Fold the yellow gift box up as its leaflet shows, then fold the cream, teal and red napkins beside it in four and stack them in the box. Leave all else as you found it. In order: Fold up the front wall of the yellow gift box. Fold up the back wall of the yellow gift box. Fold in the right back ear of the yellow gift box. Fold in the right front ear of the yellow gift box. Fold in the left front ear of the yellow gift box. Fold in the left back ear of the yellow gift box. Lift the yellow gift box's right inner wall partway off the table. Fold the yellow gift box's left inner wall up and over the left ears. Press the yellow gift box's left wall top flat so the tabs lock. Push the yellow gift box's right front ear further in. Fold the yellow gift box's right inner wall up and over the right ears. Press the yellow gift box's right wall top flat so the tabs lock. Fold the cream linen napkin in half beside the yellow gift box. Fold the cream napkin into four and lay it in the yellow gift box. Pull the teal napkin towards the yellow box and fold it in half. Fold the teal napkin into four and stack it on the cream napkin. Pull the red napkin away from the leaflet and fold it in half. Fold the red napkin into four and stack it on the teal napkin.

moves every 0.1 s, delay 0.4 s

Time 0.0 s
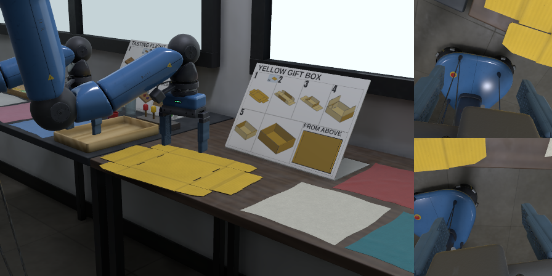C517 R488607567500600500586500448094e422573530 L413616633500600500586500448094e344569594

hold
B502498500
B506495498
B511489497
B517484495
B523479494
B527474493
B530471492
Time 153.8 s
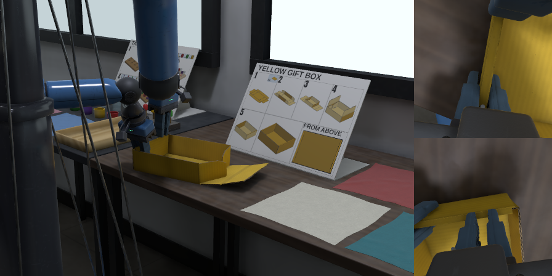C517 R467625654491599505549500587015e474566571 L456638637513594532586505450013e373573593

R500500500500500500497
R500501500
R500503500
R500504500
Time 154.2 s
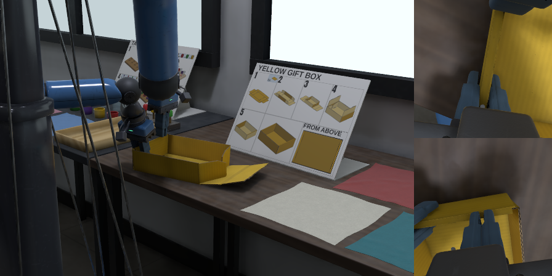C517 R467625654491599505549500587005e474566571 L456638637513594532587505450013e373573593

R500504500
R500505500
R500507500 L500500500
R500509500
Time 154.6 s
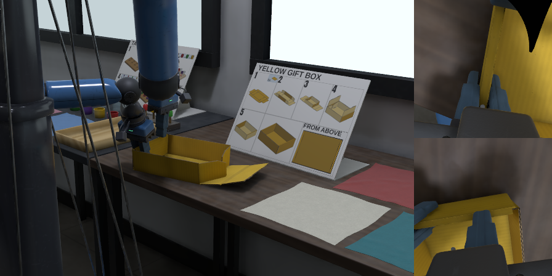C517 R467626654491599505549500587000e474566571 L456638637513594532587505450013e373573593

R500511500
R500512500
hold
hold
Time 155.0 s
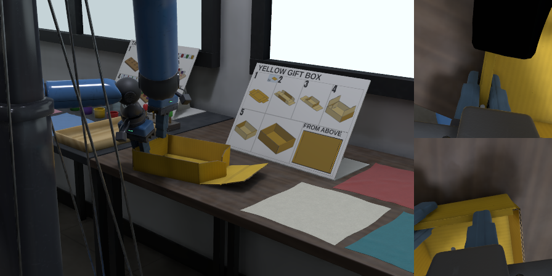C517 R467626654491599505549500587000e474566571 L456638637513594532586505450013e373573593

hold
hold
R500513500
R500514500
R500515500
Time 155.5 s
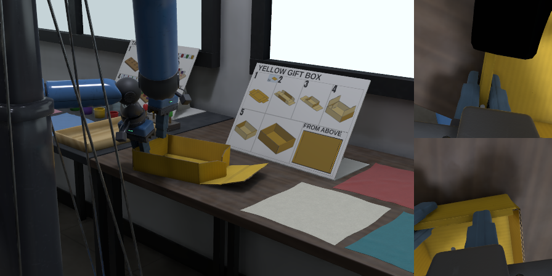C517 R467626654491599506549500587000e474566571 L456638637513594532586505450014e373573593

R500516500
R500517500
R500518500
L500500500500500501507
R500519500
hold
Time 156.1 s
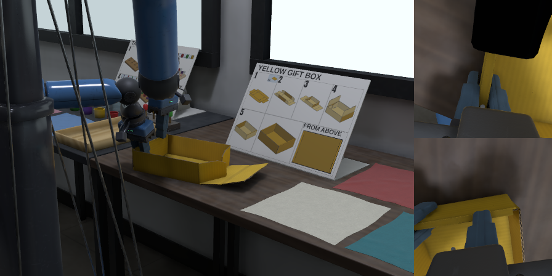C517 R467627654491599506549500587000e474566571 L456638637513594532586505450014e373573593

hold
hold
hold
hold
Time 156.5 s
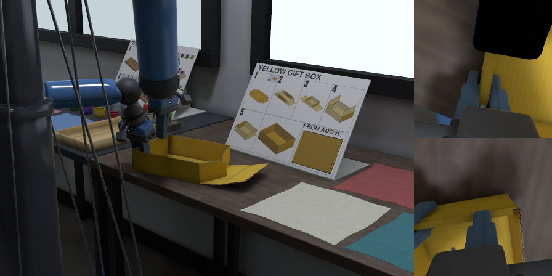C517 R467627654491599506549500587000e474566571 L456638637513594532586506450014e373573593

hold
hold
hold
R499508500 L500500500500500500492
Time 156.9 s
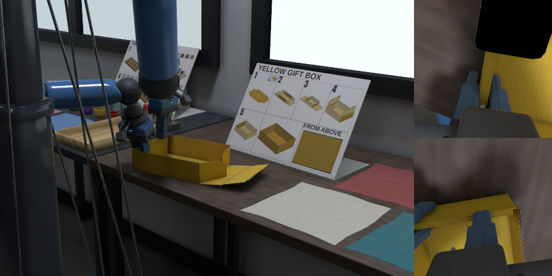C517 R467627654491599506549500587000e474566571 L456638637513594532586506450014e373573593

R500500500 L500500500500500500510
R501494499 L500500500500500500503
R502490498 L501500500499500499520
R503488497 L501500499499500498500
R504489497 L500500499499500498500
